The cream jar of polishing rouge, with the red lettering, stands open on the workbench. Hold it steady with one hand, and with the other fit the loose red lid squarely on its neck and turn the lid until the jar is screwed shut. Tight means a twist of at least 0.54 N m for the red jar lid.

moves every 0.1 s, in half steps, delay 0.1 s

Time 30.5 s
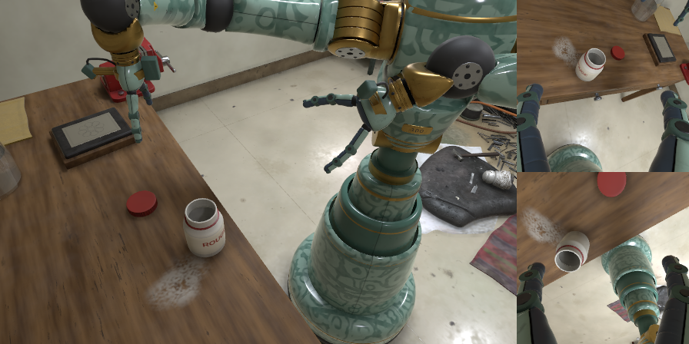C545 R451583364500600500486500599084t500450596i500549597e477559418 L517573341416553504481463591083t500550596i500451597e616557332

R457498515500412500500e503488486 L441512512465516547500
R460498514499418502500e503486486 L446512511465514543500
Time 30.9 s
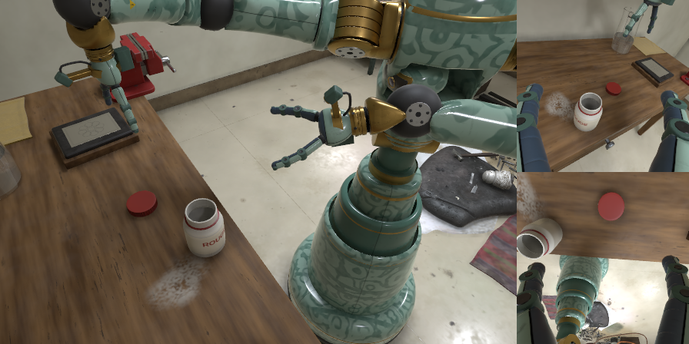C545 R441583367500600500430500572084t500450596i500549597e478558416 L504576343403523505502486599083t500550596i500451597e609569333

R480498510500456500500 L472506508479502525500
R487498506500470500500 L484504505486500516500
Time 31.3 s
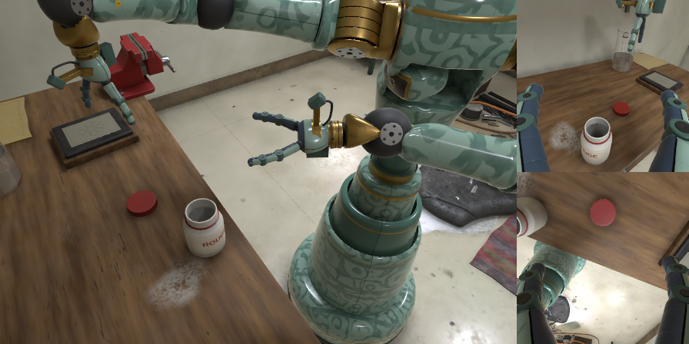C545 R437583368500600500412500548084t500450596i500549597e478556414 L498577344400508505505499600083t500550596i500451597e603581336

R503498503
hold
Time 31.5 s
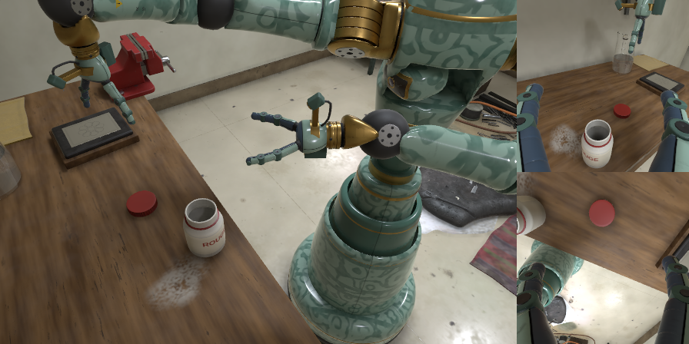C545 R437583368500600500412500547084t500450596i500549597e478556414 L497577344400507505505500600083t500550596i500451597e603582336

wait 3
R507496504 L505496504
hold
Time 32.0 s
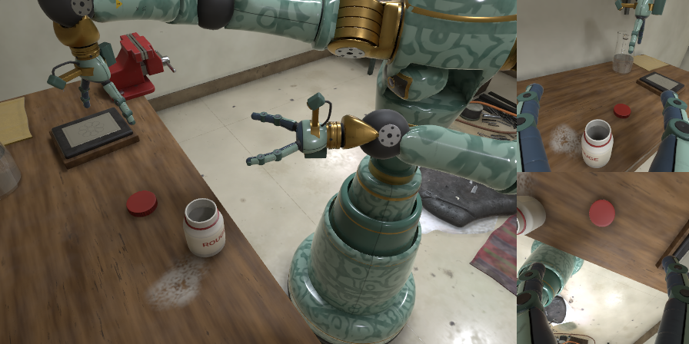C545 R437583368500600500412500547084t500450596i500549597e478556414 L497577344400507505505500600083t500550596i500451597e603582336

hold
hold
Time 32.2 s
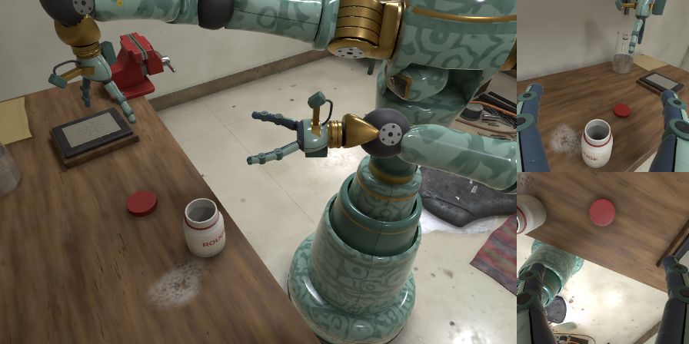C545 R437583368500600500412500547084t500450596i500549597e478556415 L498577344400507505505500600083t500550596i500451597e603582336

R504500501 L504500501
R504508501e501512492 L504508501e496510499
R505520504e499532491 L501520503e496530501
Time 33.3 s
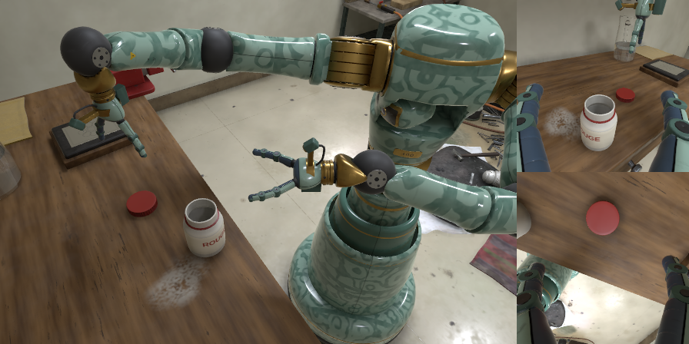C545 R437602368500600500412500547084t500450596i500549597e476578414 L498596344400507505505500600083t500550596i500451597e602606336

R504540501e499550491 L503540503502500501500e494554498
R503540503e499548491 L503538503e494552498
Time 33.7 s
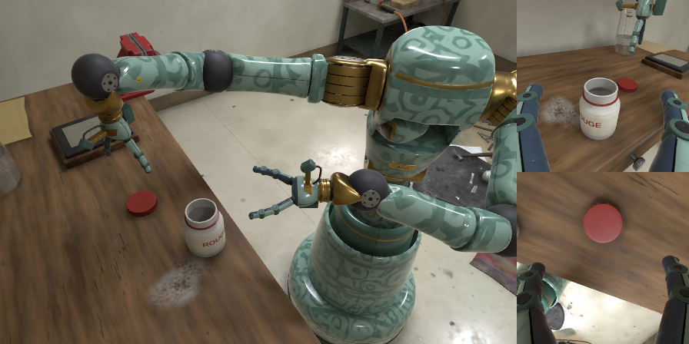C545 R437612368500600500412500547084t500450596i500549597e476589414 L498606344400507505505499600083t500550596i500451597e601619336

R504538501e499546491 L501538503e494552498
R501538503e499548491 L501540503e492552497
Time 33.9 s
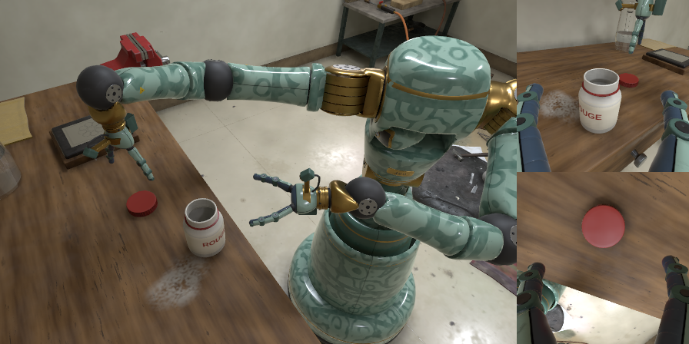C545 R437616368500600500412500547084t500450596i500549597e476594413 L498611344400507505505499600083t500550596i500451597e601625336

R501538503e499548491 L504540501e494554498
R503538503e497546495 L504538501e494554500
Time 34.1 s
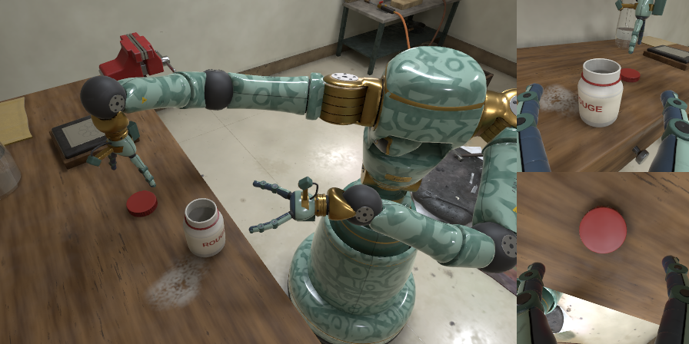C545 R437621368500600500412500547084t500450596i500549597e475600413 L497615344400507505505499600083t500550596i500451597e600631335

R503534503e497540495 L503532503e492548499
R503524503e499536491 L503522505498500499500e491542497
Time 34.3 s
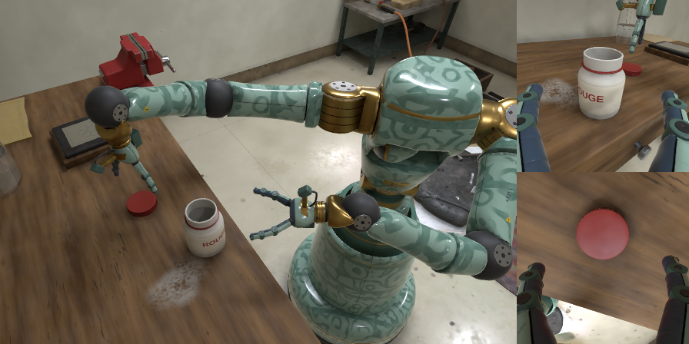C545 R437625368500600500412500547084t500450596i500549597e475605413 L498619344400507505505499600083t500550596i500451597e600637335

R504510501e499524491 L503512503e491528497
L503502503
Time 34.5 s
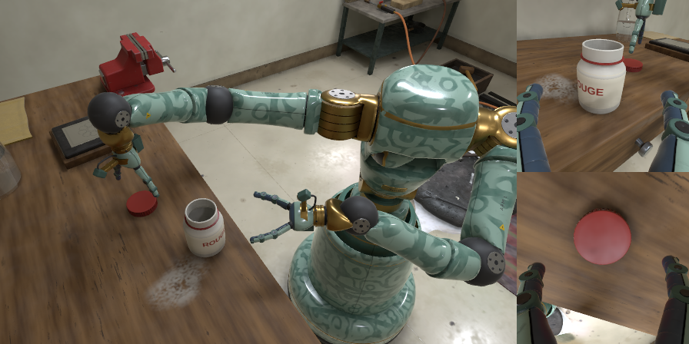C545 R437628368500600500412500547084t500450596i500549597e475609413 L498622344400507505505500600083t500550596i500451597e599642335

R503498503 L503498503
hold
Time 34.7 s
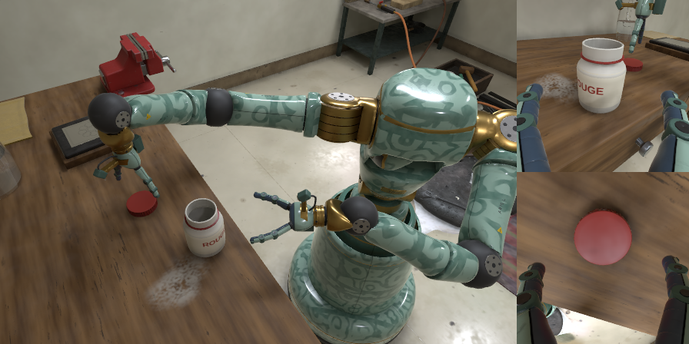C545 R437627368500600500412500547084t500450596i500549597e475610412 L498622344400507505505500600083t500550596i500451597e598643335

hold
hold
E566543
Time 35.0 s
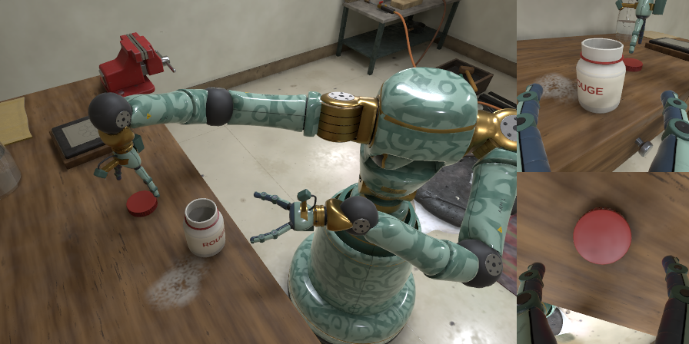C545 R437627369500600500412500547084t500450596i500549597e475610413 L498622344400507505505500600083t500550596i500451597e598643335

hold
hold
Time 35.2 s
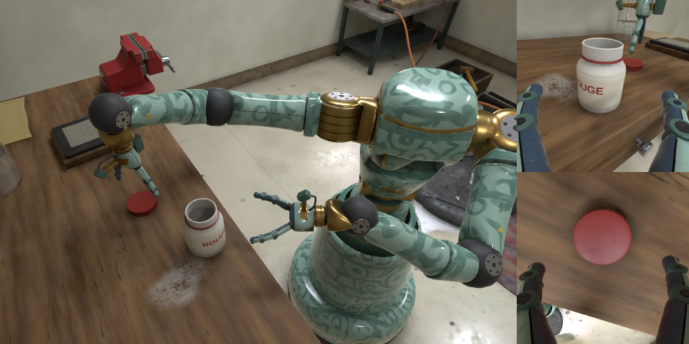C545 R437628369500600500412500547084t500450596i500549597e475610413 L498622344400507505505500600083t500550596i500451597e598643335

hold
hold
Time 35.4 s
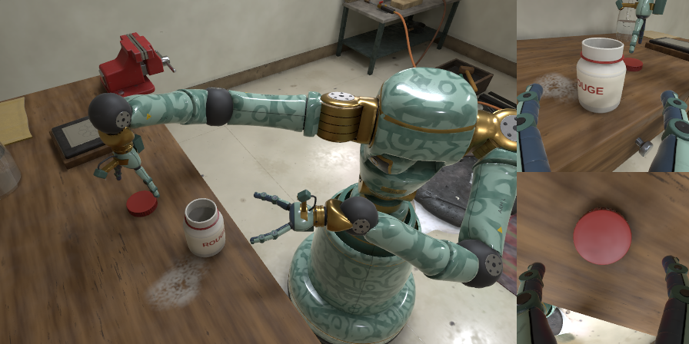C545 R437628369500600500412500547084t500450596i500549597e475610413 L498622344400507505505500600083t500550596i500451597e598643335

hold
R503504499 L492508502
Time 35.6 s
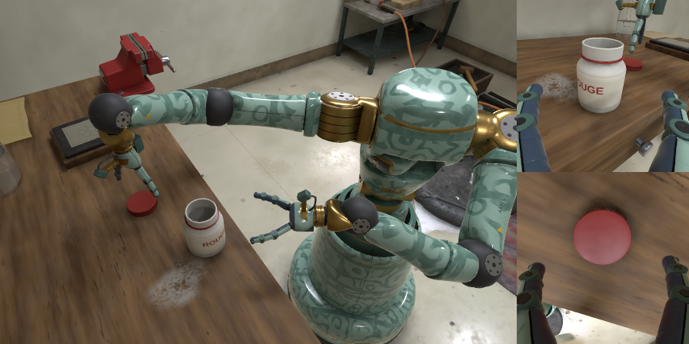C545 R437628369500600500412500547084t500450596i500549597e475610413 L498622344400507505505500600083t500550596i500451597e598643335

R501512498 L479518504
R501520498 L463528503
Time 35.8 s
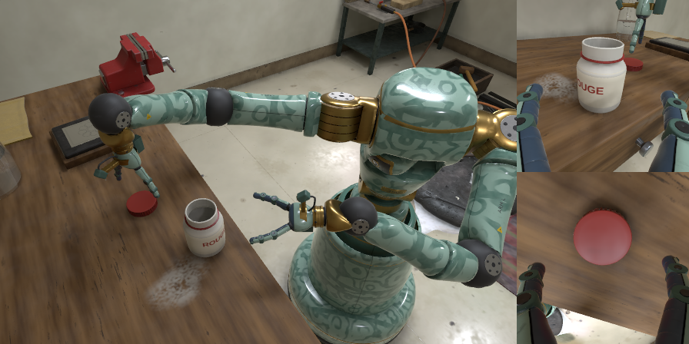C545 R437628368500600500412500547084t500450596i500549597e475610413 L497623344400507505505500600083t500550596i500451597e598644335

R501528498 L451532503
R502532501 L444530503
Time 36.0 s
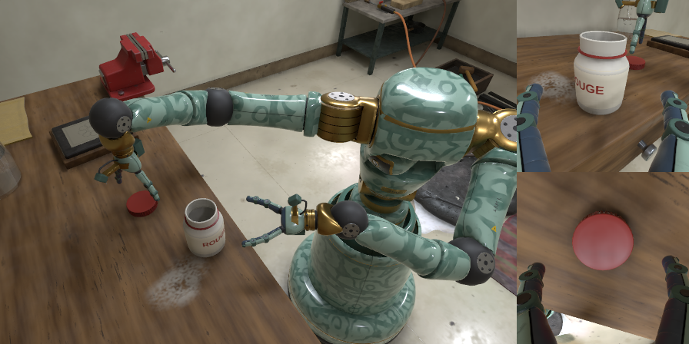C545 R437630368500600500412500547084t500450596i500549597e475610413 L493626344400507505505500600083t500550596i500451597e595644337

R502532501 L440522503
R502528501 L443514505499500502500
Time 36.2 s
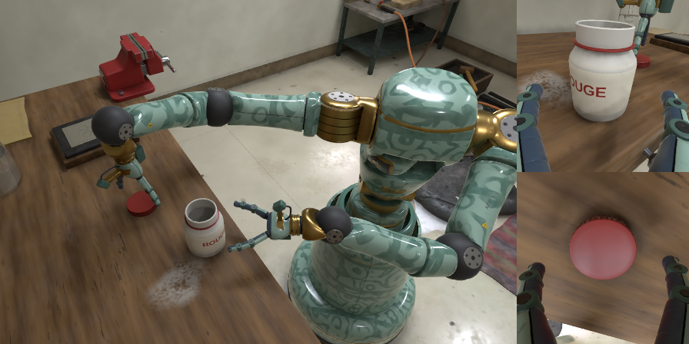C545 R437634368500600500412500547084t500450596i500549597e475611414 L486629344400507505505500600083t500550596i500451597e590643339

R503522502 L450508505
R503516502 L465502504e467452508
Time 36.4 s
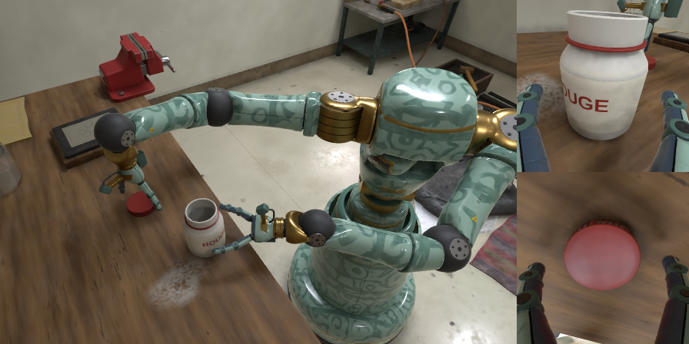C545 R437638368500600500412500547084t500450596i500549597e475612416 L478632345400507505505500600083t500550596i500451597e582638343

R503510502 L479498504e479450499
Le489470498
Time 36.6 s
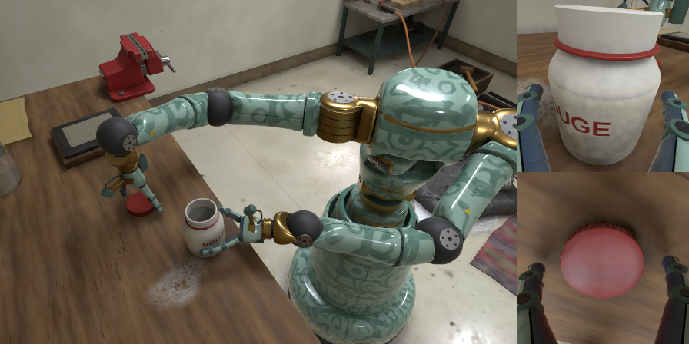C545 R437640368500600500412500547084t500450596i500549597e475612416 L475632345400507505505500600083t500550596i500451597e581635343

hold
R503498499
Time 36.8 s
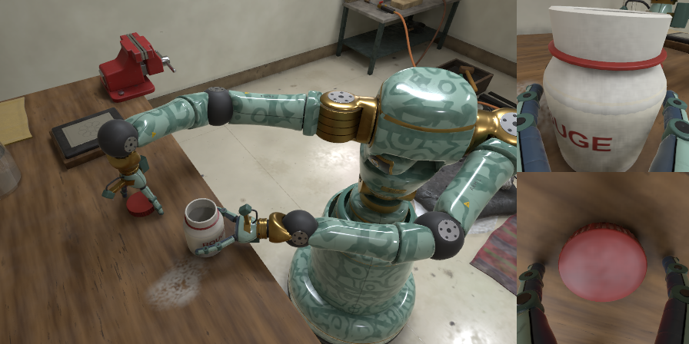C545 R437640368500600500412500547084t500450596i500549597e475612416 L474632345400507505505500600083t500550596i500451597e580632343

hold
Rt500504500i500495500 Lt500496500i500505500
Rt500505500 Lt500495500
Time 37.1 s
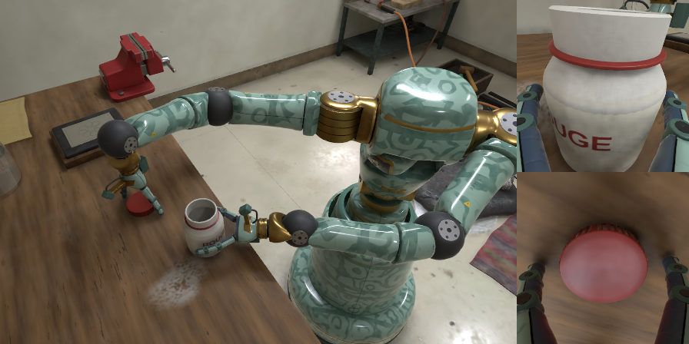C545 R437640368500600500412500547084t500451597i500548597e475612416 L474632345400507505505500600083t500549597i500452597e580632343

Rt500505500i500496500 Lt500495500i500505500
Rt500504500i500496500 Lt500496500i500504500
Rt500504500i500496500 Lt500496500i500504500
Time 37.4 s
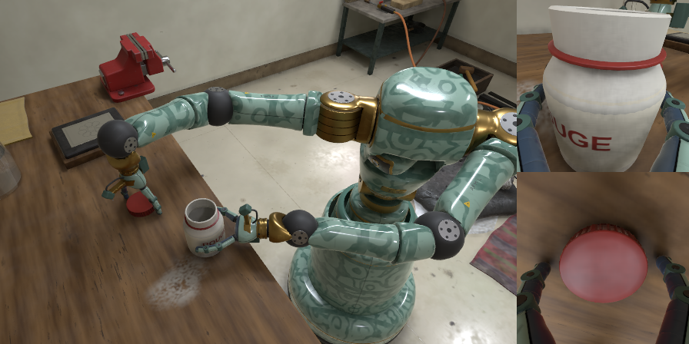C545 R437640368500600500412500547073t500458597i500541597e475612416 L474632345400507505505500600073t500542597i500459597e580632343

Ri500496500 Li500504500
Rt500503500i500496500 Lt500497500i500504500
Ri500496500 Li500504500
Rt500503500i500496500 Lt500497500i500504500
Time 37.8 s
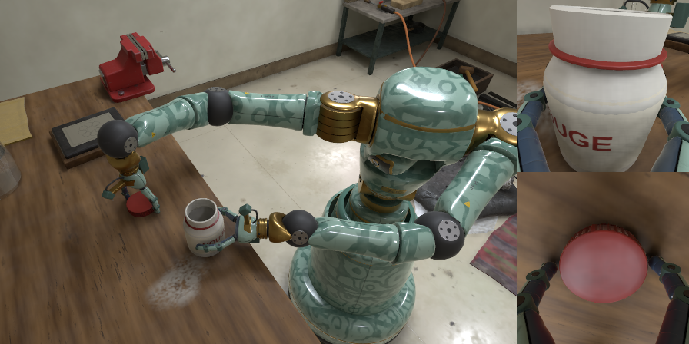C545 R437640368500600500412500547067t500461597i500538597e475612416 L474632345400507505505500600068t500540597i500461597e580632343

Rt500500499i500496500 Lt500493501i500513501
Rt500497500i500496500 Lt500473498i500540492
Ri500496500 Lt500457489i500557472
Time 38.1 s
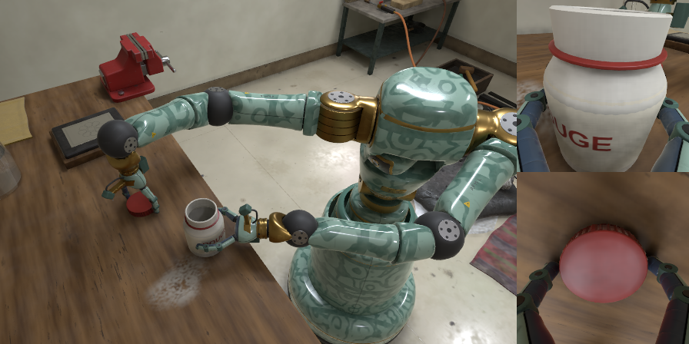C545 R437640368500600500412500547063t500462597i500536597e475612416 L474632345400507505505500600067t500539597i500462597e580632343

Rt500498500i500496500 Lt500453484i500559464
Ri500496500 Lt500453482i500558461
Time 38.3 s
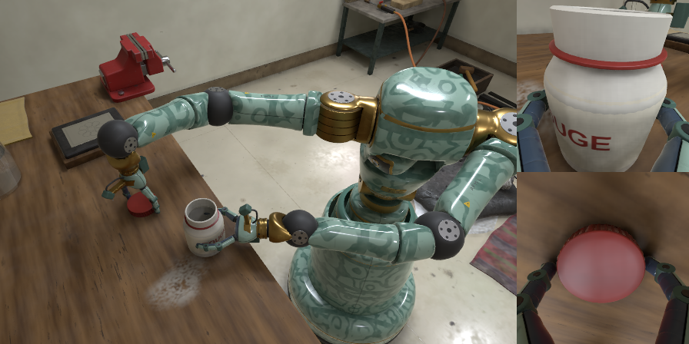C545 R437640368500600500412500547064t500459597i500533597e475612416 L474632345400507505505500600063t500538597i500464597e580632343

Ri500496500
Ri500496500
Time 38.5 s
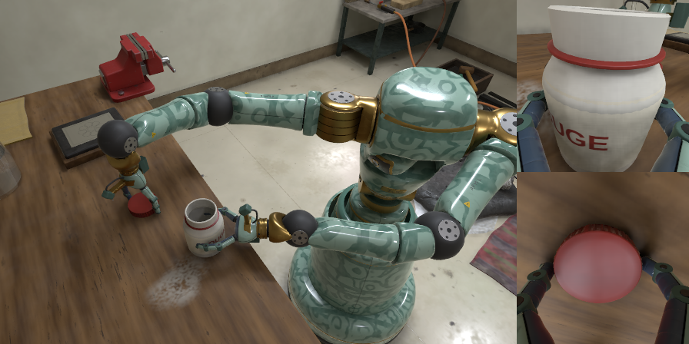C545 R437640368500600500412500547062t500459596i500531597e475612416 L474632345400507505505500600063t500537597i500463597e580632343

Ri500496500
Ri500496500
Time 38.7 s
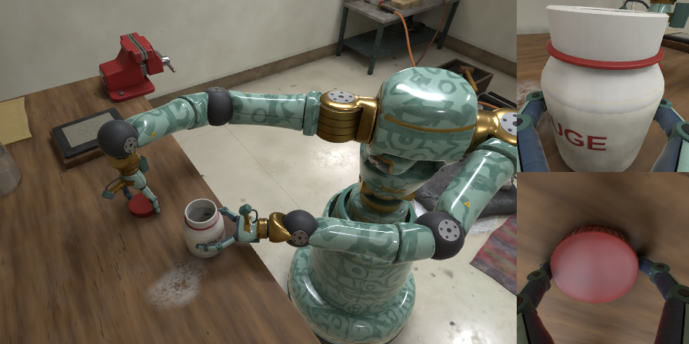C545 R437640368500600500412500547060t500459596i500529597e475612416 L474632345400507505505500600063t500536596i500462597e580632343

Ri500495500 Lt500456483i500560460
Rt500514501i500487498
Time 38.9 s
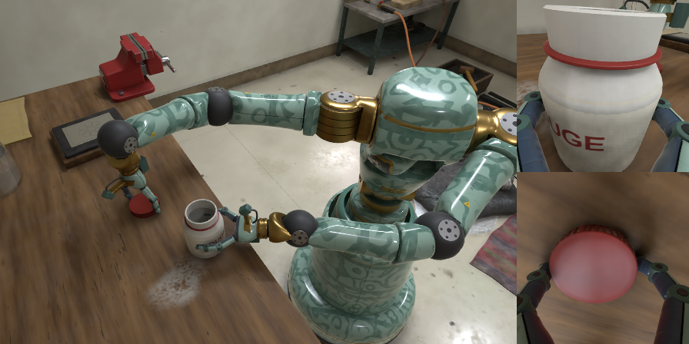C545 R437640368500600500412500547059t500458596i500527597e475612416 L474632345400507505505500600063t500534596i500461597e580632343

Rt500534495i500464484
Rt500548484i500452463
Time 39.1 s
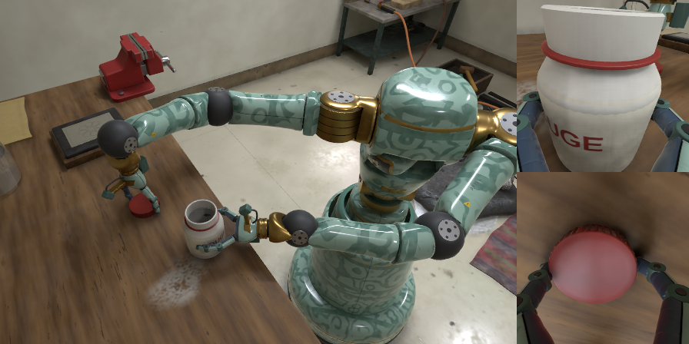C545 R437640368500600500412500547055t500462596i500527597e475612416 L474632345400507505505500600063t500534596i500460596e580632343

R503496502499498502500t500548481i500451456
R503486502499490502500t500547479i500450453
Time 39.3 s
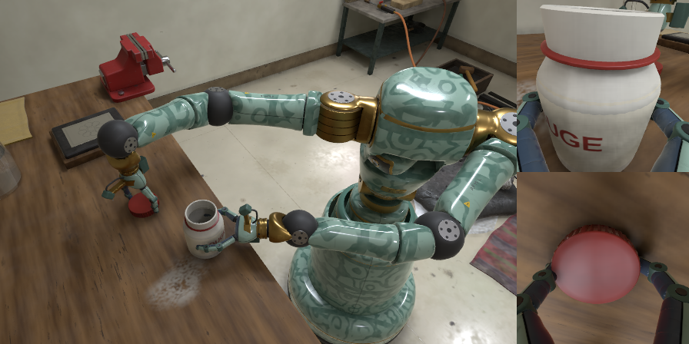C545 R437640368500600500412500547053t500463596i500527597e475612416 L474632345400507505505500600063t500534596i500460596e580632343

R504470500499478502500
R509448496499458506500
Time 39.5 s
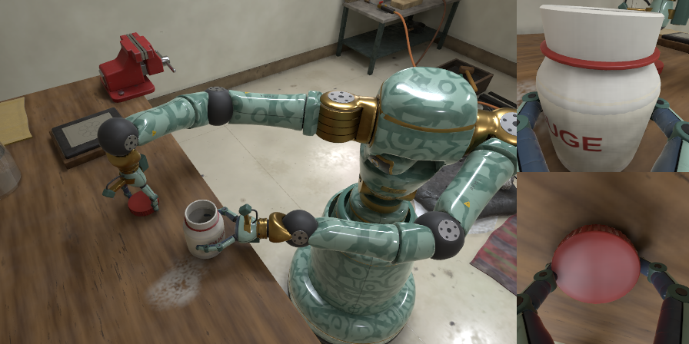C545 R437639368499600500409500542053t500463596i500527597e475612416 L474632345400507505505500600063t500534596i500460596e580632343

R515434495498446508500t500547480
R518442494499452506500
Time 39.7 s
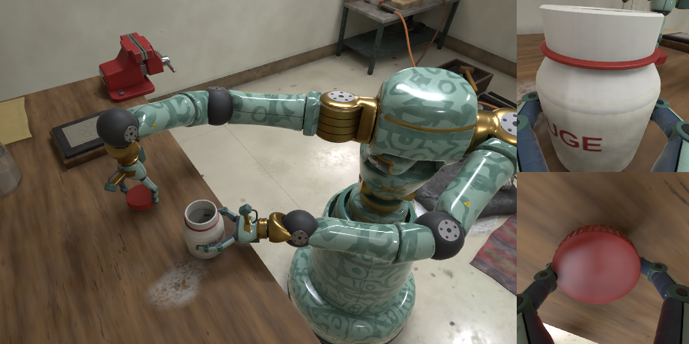C545 R438630367496600498402497520053t500464596i500528597e475611415 L474632345400507505505500600063t500534596i500460596e580632343

R516458493501464506500
R516466493501470506500
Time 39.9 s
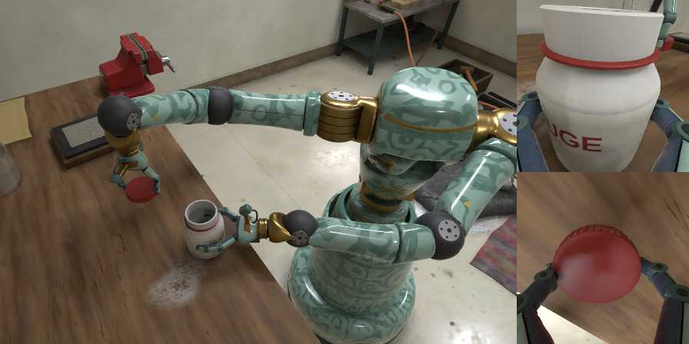C545 R439627366495600498400495509053t500464596i500528597e475610414 L474632345400507505505500600063t500534596i500460596e580632343

R516466493501470503500e500482493 Lt500459484i500562459e497498501
R516466493501470503500e502474497 Le497498501
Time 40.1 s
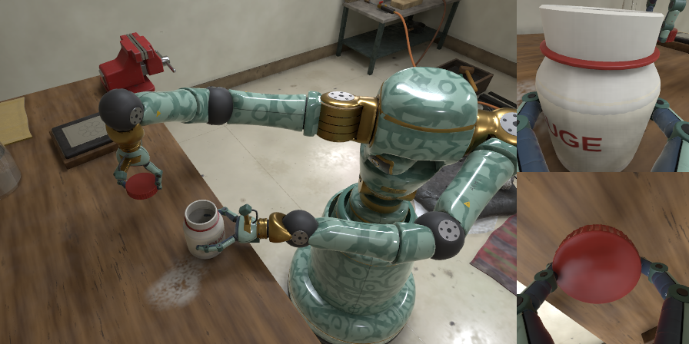C545 R441624365494600498400494497053t500464596i500528597e475610413 L474632345400507505505500600063t500534596i500460596e580632343

R529456487500456504500e505466496
R547448477501440506500e505460491
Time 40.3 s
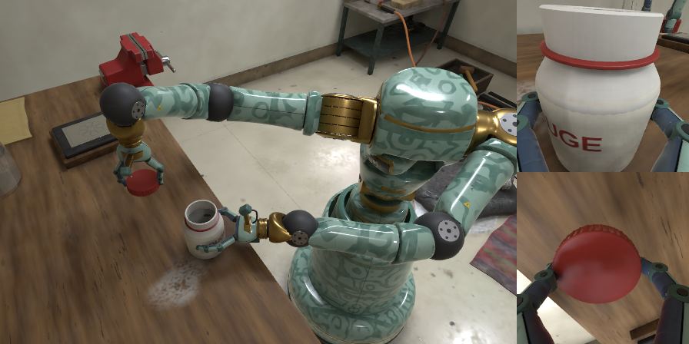C545 R444618363493600497402492479053t500464596i500528597e475605413 L474632345400507505505500600063t500533596i500460596e580632343

R562452468503430502500e507458488
R572464460504426500500e507462481
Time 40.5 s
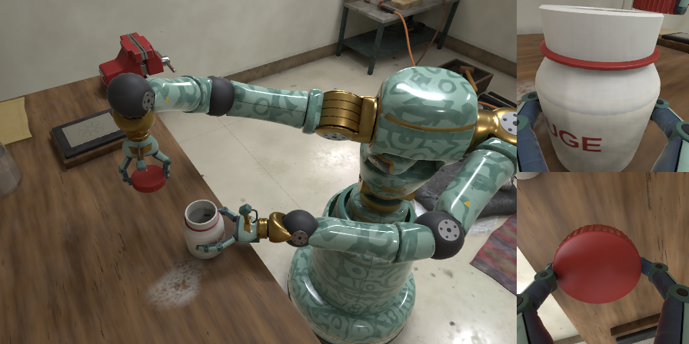C545 R448614361492600496408491461053t500464596i500528597e476603413 L474632345400507505505500600063t500533596i500460596e580632343

R577478456506424499500e505476473
R578490454507426497500
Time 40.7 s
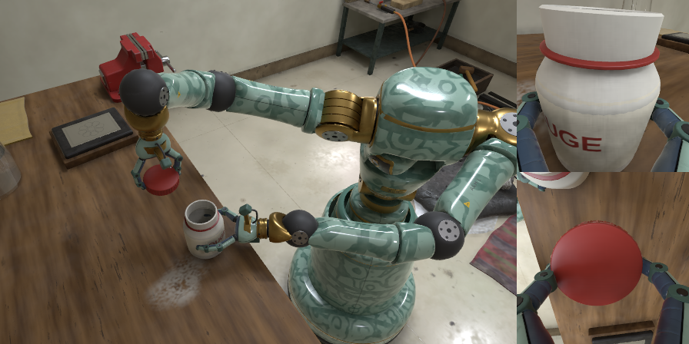C545 R458611355494600496428493431053t500464596i500528597e477598410 L474632345400507505505500600063t500533596i500460596e580632343

R573498458506432494500
R564502464506440494500
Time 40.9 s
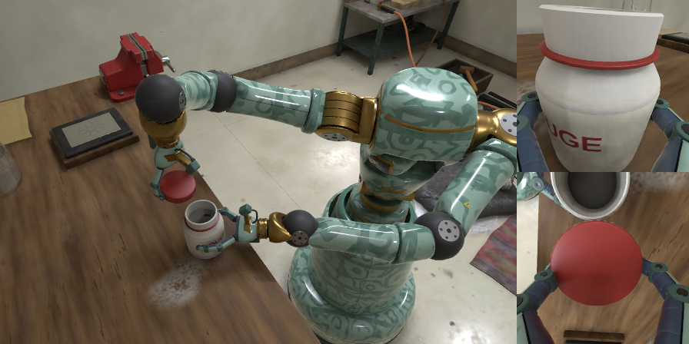C545 R466611350497600497449496414053t500464596i500528597e477596407 L474632345400507505505500600063t500533596i500460596e580632343

R549504474505454496500
R534504483502470497500
